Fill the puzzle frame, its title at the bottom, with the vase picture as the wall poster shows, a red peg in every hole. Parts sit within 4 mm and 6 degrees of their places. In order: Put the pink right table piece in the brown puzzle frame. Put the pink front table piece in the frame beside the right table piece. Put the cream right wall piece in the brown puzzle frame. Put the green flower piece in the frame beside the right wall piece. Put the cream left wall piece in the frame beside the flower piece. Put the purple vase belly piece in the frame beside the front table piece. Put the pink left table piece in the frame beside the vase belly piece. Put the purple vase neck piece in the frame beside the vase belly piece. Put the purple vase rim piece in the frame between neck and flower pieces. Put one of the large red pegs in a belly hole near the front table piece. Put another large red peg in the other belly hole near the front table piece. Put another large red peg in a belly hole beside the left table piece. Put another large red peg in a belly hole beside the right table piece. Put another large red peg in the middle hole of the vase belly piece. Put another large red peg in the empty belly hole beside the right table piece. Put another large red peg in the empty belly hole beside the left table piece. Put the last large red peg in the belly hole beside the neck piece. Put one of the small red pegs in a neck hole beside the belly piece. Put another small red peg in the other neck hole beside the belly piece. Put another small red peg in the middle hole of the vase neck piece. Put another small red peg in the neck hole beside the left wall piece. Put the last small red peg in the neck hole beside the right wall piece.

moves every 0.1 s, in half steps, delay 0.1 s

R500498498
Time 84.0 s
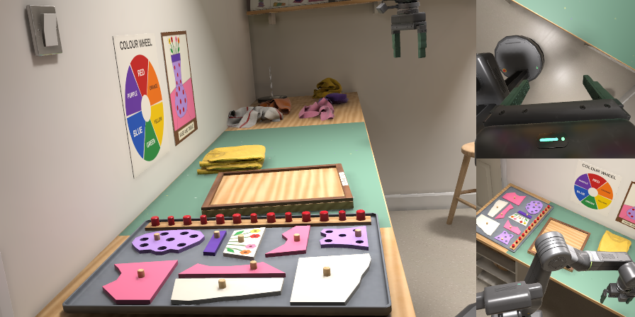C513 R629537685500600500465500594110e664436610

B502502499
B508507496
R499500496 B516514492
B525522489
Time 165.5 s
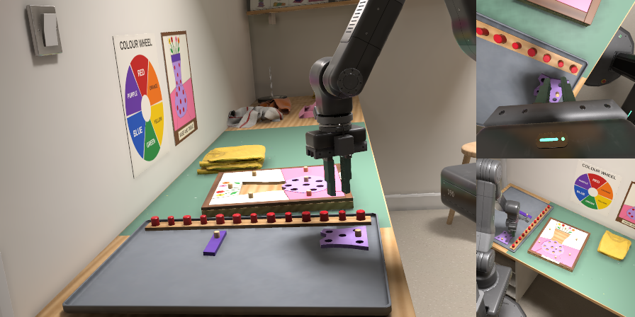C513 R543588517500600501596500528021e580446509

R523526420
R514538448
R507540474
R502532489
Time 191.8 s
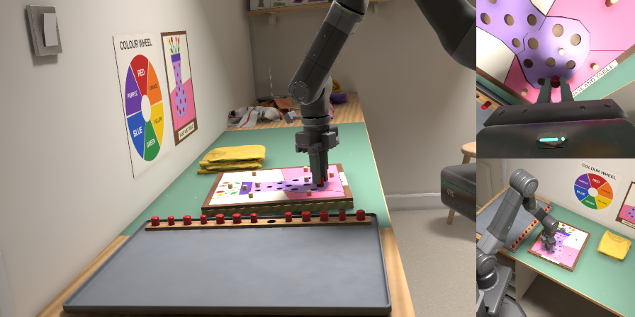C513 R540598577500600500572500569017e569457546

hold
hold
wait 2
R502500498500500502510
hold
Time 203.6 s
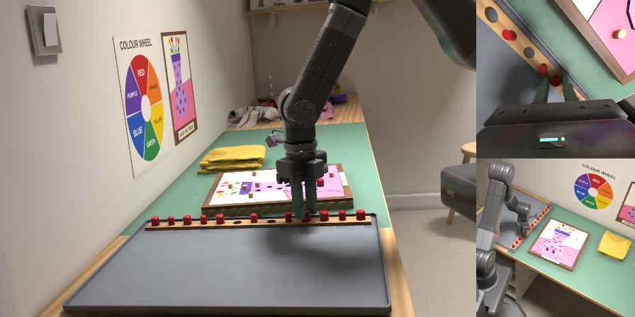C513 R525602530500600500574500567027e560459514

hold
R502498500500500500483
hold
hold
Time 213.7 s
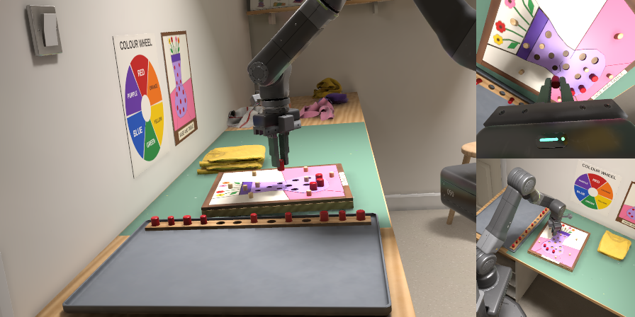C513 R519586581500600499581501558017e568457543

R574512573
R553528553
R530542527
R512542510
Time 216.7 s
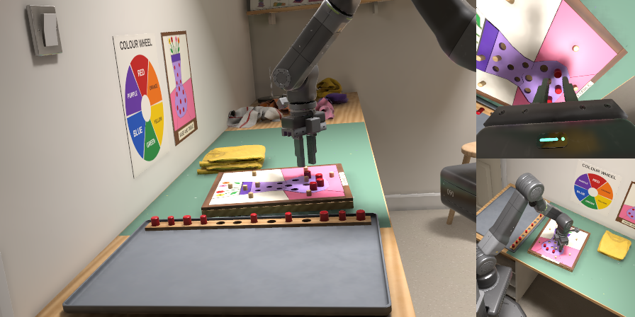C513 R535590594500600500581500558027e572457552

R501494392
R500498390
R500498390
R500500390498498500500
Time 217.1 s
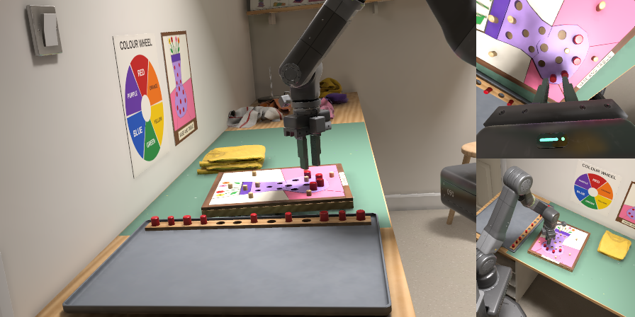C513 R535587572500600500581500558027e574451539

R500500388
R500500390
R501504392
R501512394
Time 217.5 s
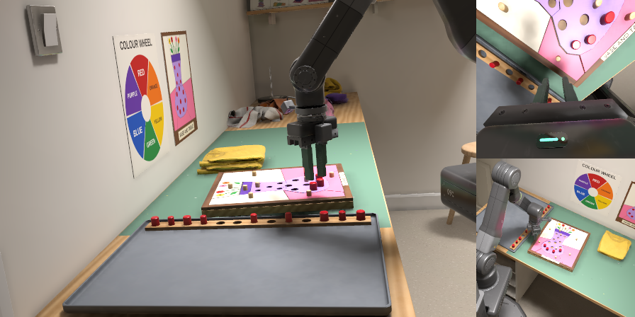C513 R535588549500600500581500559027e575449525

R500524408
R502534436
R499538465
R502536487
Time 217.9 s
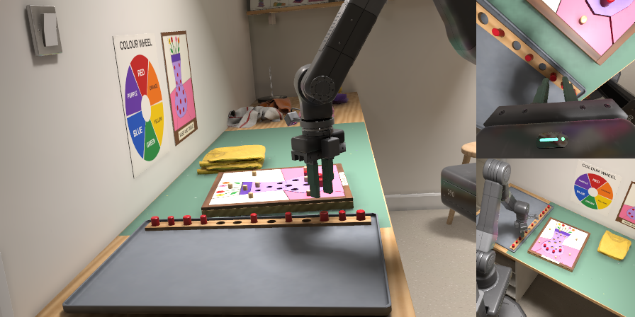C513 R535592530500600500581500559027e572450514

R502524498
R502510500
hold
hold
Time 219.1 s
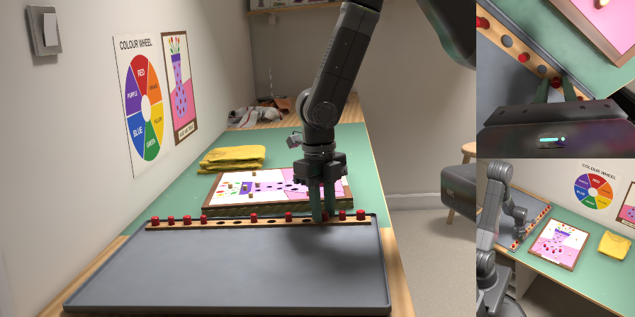C513 R535603528500600499581500559027e562457513

hold
hold
hold
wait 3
R502492500
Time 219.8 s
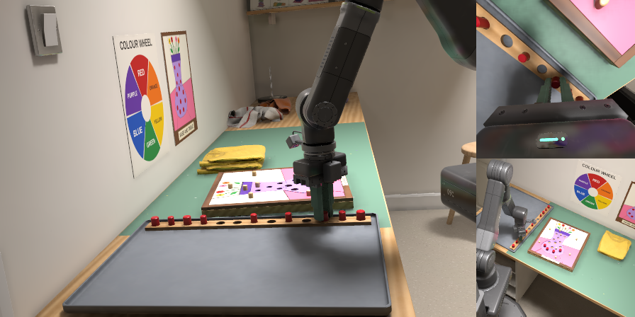C513 R535603528500600499581500559017e562457513

R502484500
R502470502
R503458504
R502442520
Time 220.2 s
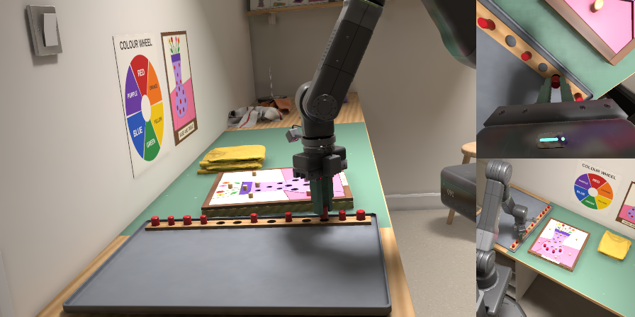C513 R535599528500600499581500559017e565455513

R500432543500498500500
R498444574
R497464596502498500500
R497484609502498500500
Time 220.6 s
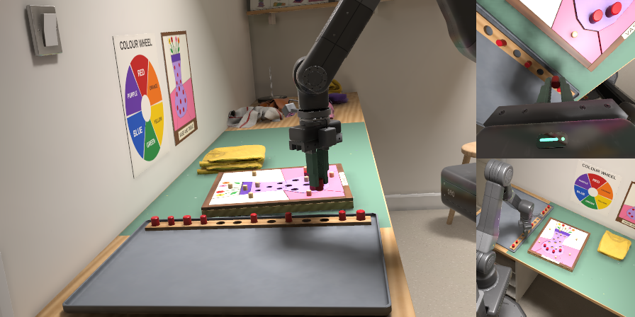C513 R534587540500600499580501560017e576448519

R498494611
R498500613502498500500
R498502613502496500500
R498506611
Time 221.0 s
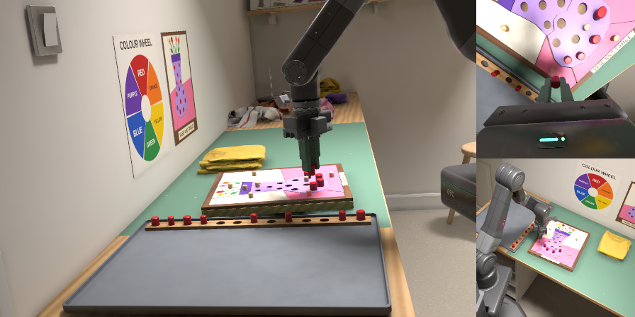C513 R533585564500600499579500561017e576449532

R498514602502498500500
R498530572
R501544536
R500542512500498502500
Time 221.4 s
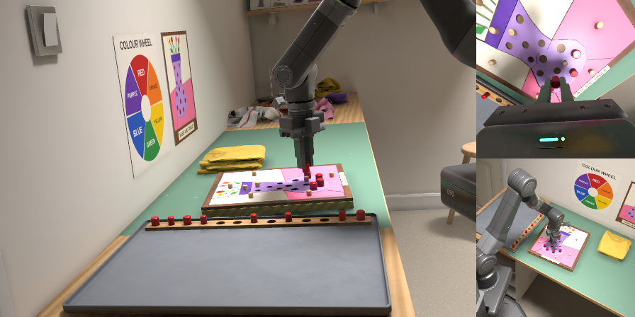C513 R533590582501600499578500562017e572455545

R500532502
R502516500
hold
R502498498
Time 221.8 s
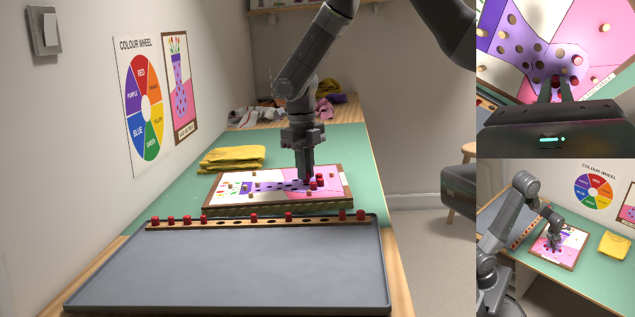C513 R533596583500600499578501563017e568459548

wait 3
R502498498
hold
hold
R502504498
R502508498
R502510498
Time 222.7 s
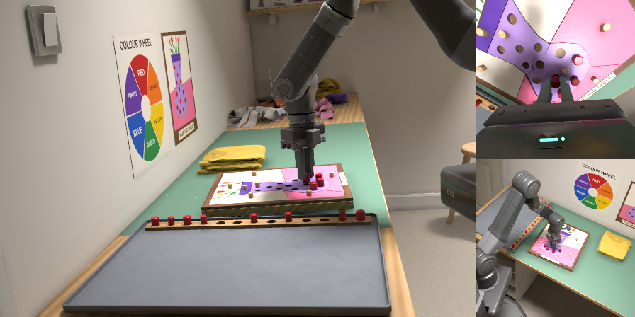C513 R533596583500600499578501563017e567459548

R500510500
R502510500
R502506498
hold
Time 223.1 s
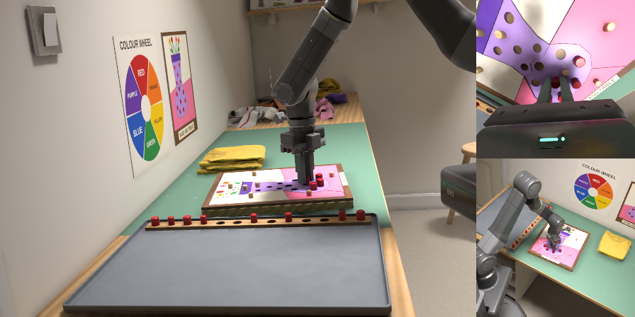C513 R532599583500600499578501563017e566461549

hold
hold
R502498500500500500510
hold
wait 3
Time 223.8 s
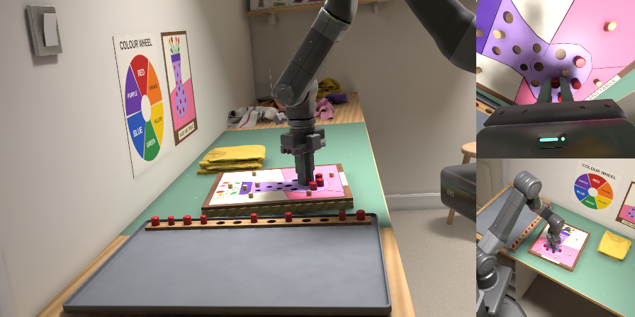C513 R532599583500600499578501563020e566461549

hold
R502496498
R502490498
R502478498
R502464500
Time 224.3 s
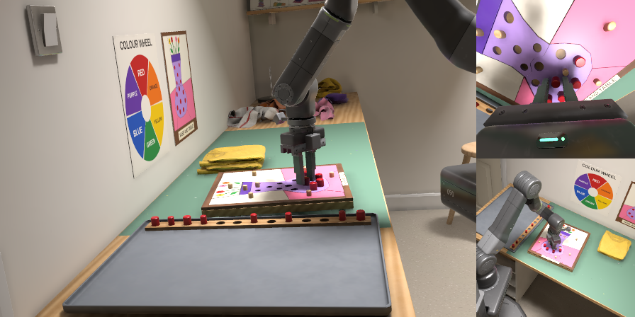C513 R532599583500600499578501563027e566461549

R488454492500498500500
R465450476500492500500
R439460461502486500500
R419478453500482500500
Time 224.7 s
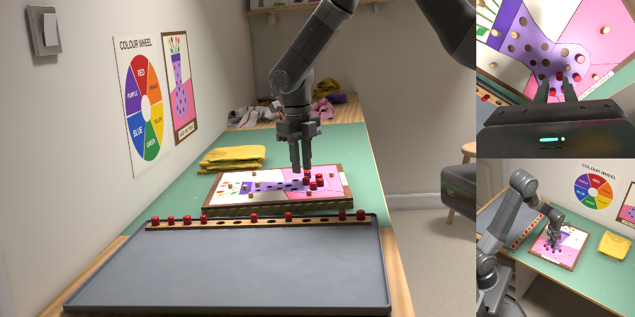C513 R529590581500600499576501565027e570456545

R408494447500480500500
R405500443500478500500
R407500443500478500500
R407498445498478502500
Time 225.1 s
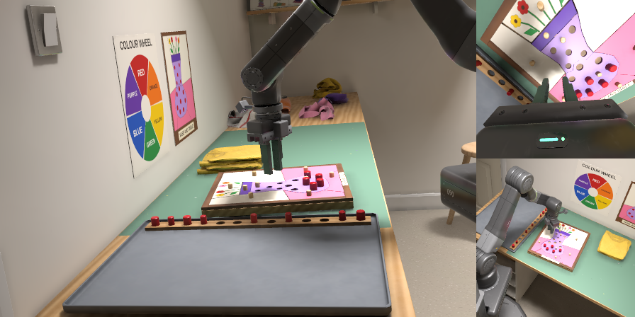C513 R510587570501600500566500575027e562460537

R407498445498478502500
R407498445500478500500
R405498445500478500500
R405498445500480502500
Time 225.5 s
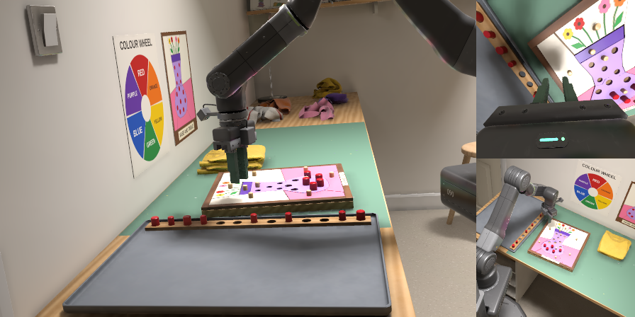C513 R489587558501600500552500585027e553467530

R407504445500480502500
R410512447500478502500
R424524454498482502500
R449534469498488502500
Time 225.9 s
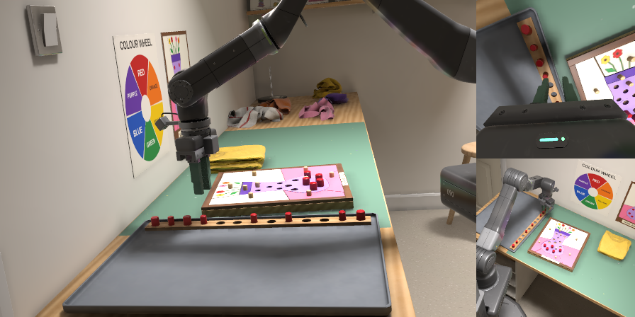C513 R469589547501600500538500592027e543479524

R472538483500494500500
R489534494
R498522498
R502508500
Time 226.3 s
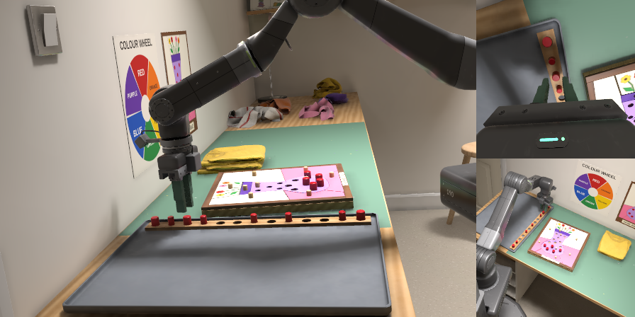C513 R461597542501600500533500594027e537489521

hold
hold
hold
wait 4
R502512500
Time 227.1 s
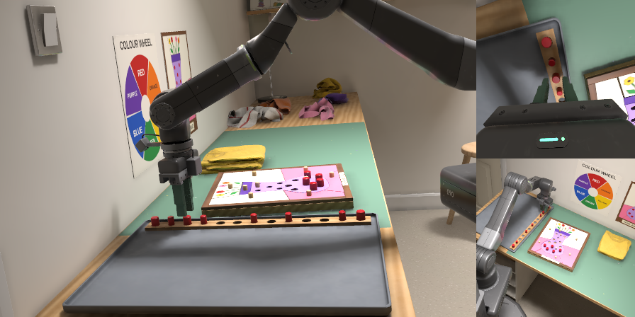C513 R461598542501600500533500594027e537489522

R502526500
R502526500
R502516500
R502506500500498502500
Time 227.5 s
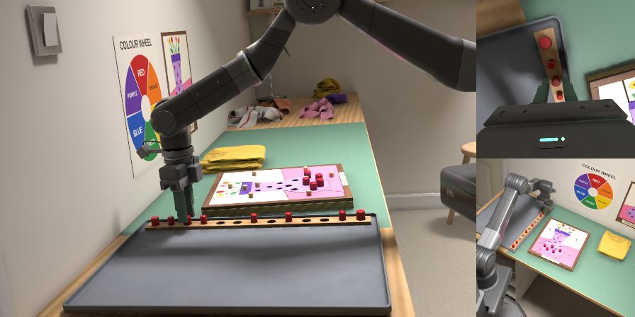C513 R461602542501600500533500594027e535492522

hold
hold
R502498500500500500483
hold
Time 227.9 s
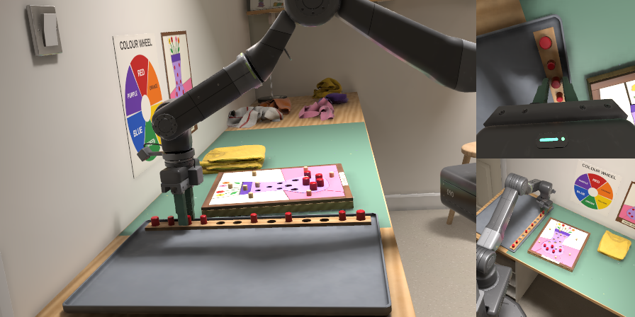C513 R461603542500600500532500595027e535492522

hold
hold
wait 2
R502492500
R502484500
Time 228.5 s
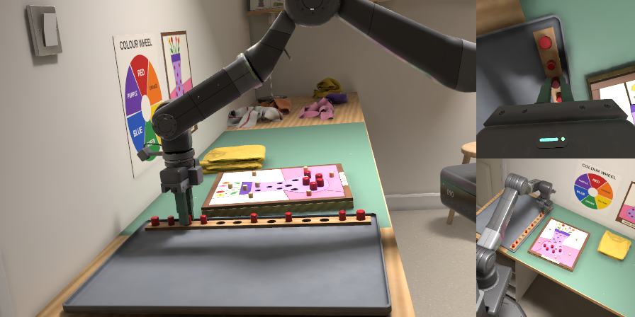C513 R461603542500600500532500595017e535492522

R502472500
R504460501
R514444507
R528434519
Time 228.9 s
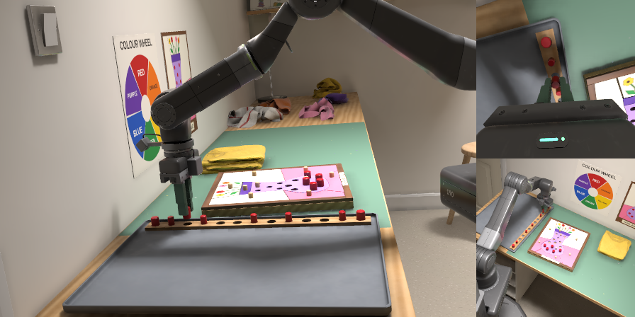C513 R462596543500600500532500595017e537489522

R551442539
R570458555500498498500
R582476563
R584490565500498500500
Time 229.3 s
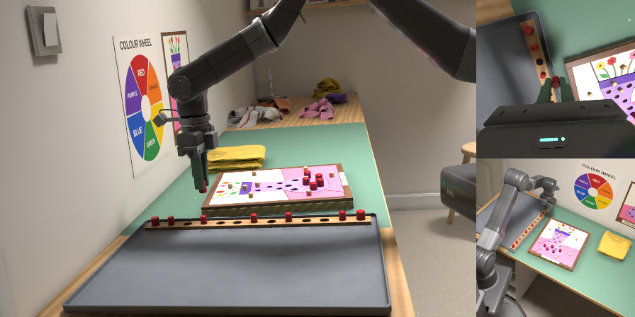C513 R473586552500600500531500595017e545477526

R584498565500496500500
R584498565
R584498565
R584498565502498500500
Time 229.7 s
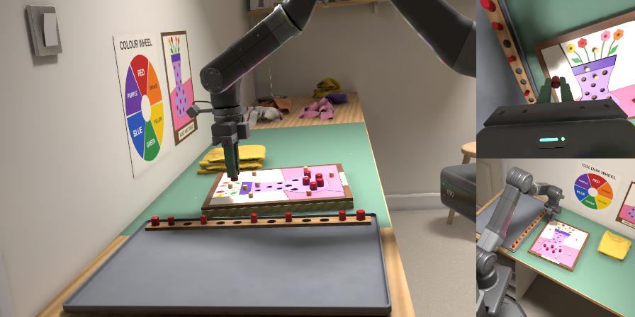C513 R491585566500600499529501596017e554468534

R584498565502496500500
R584498565
R584498565500498500500
R584500565500498500500
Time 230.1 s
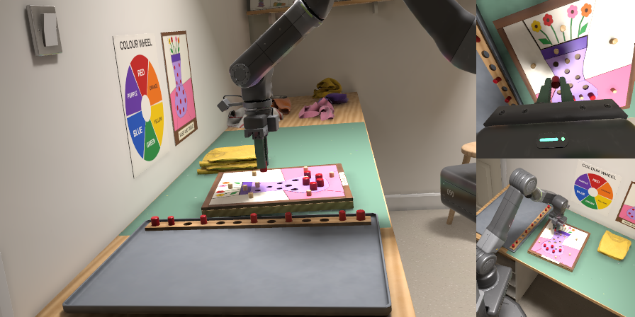C513 R509585581500600499528501596017e562462542

R584508563
R577516558502498498500
R553530538
R526540517
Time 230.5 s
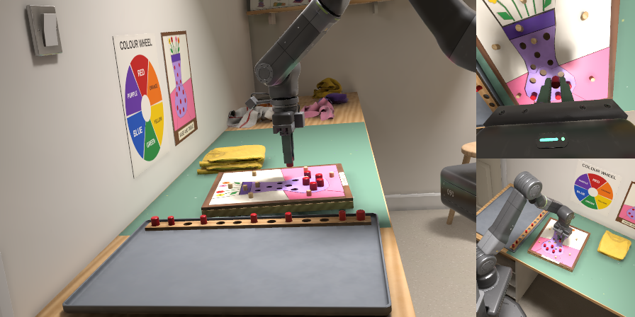C513 R525588594500600499526501597017e569459550

R509540504
R502530500
R500514500
R502504498
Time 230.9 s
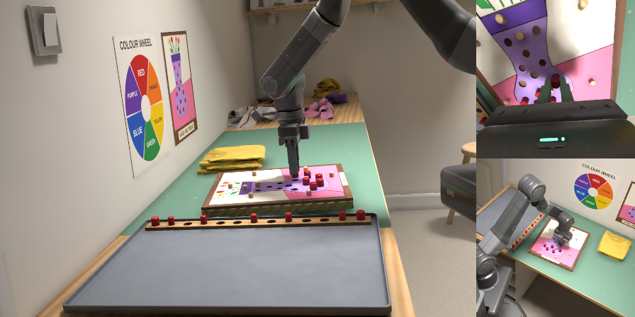C513 R527596595501600500526500597017e566463554

hold
hold
R500502500
R500508500
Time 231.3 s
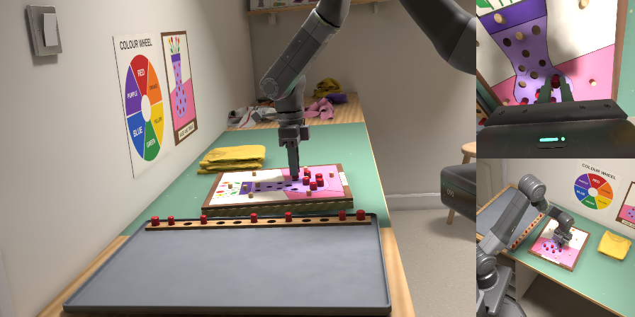C513 R527596595501600500526500597017e565464554

R500510500
R502510498500498502500
R502508498
R502506500
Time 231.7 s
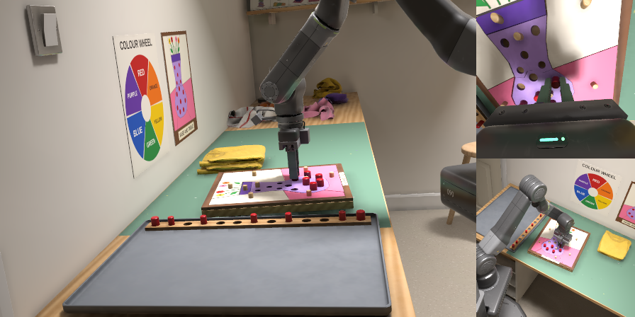C513 R527599595500600500525500597017e564465555

R502502500
hold
hold
R502498498500500500510
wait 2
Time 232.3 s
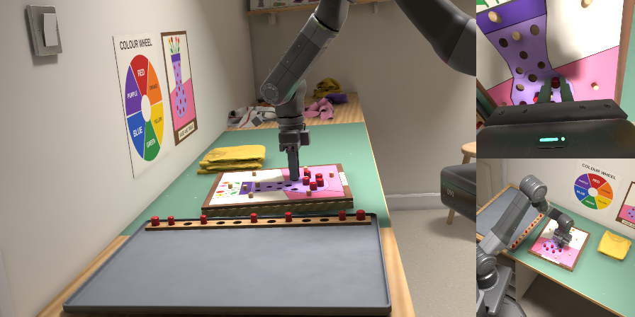C513 R527599596500600500525500597017e564466555

hold
R502494500
R502488500
R502476498
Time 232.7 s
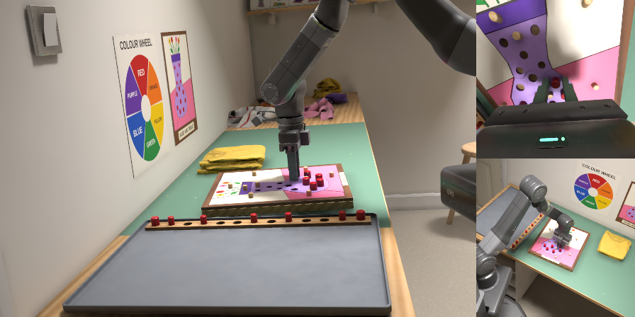C513 R527599596500600500525500597027e564466555

R502462498
R508452480
R520450449
R531462418
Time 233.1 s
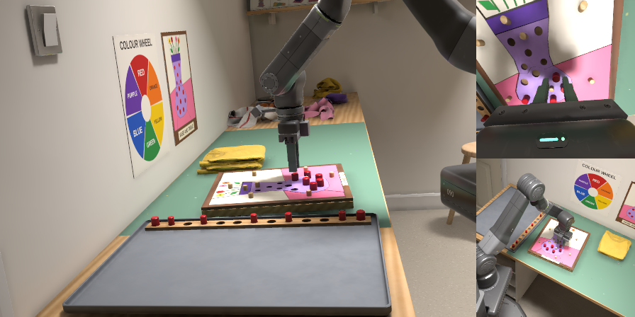C513 R527592594500600500525500597027e568461552

R537482401
R540496394
R542498392
R542498392498498500500
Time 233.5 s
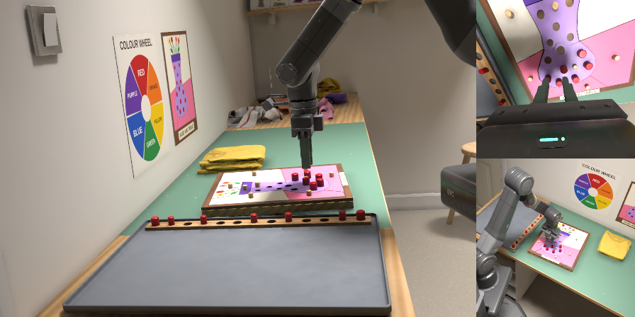C513 R534587575500600500525500597027e574452540

R541498390
R542500392
R542500392500498500500
R542502392
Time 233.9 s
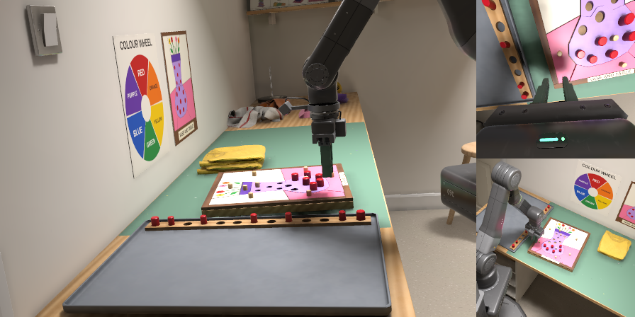C513 R543587551500600500524500597027e579446527

R540508392
R535522407
R526536434
R515542460498498498500
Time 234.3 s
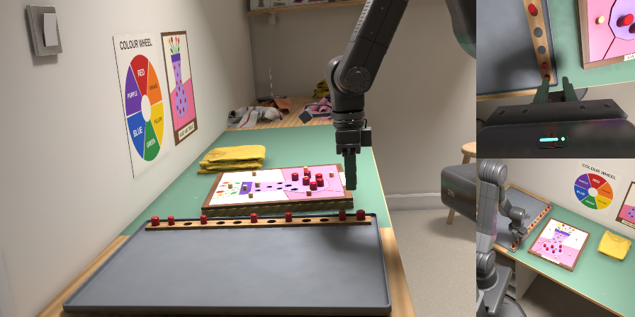C513 R551590529500600501524499597027e581445514

R505538483
R501526496
R502512500
hold
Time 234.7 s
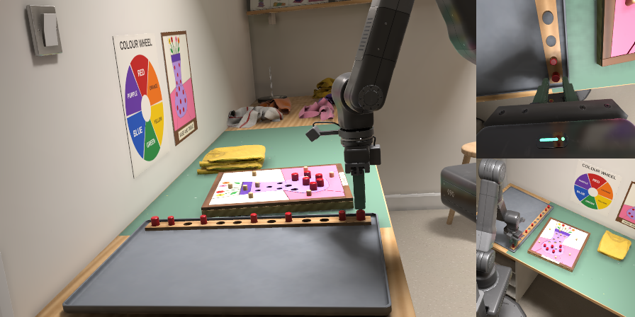C513 R553597524500600500523500597027e573449510

hold
hold
R500512500
R500526500
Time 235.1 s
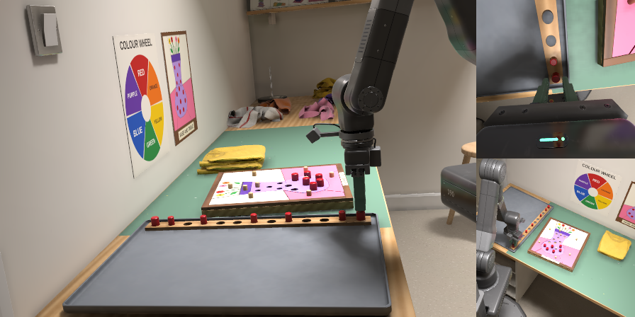C513 R553598524500600500523500597027e573450510

R500526500
R502518500
hold
hold
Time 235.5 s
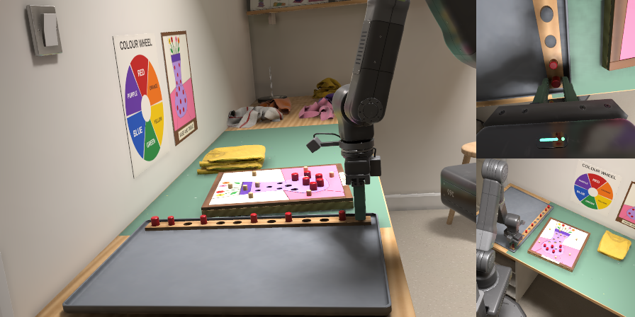C513 R553603524500600500523500597027e567454509

hold
R500500502500500500483
hold
hold
R502498500
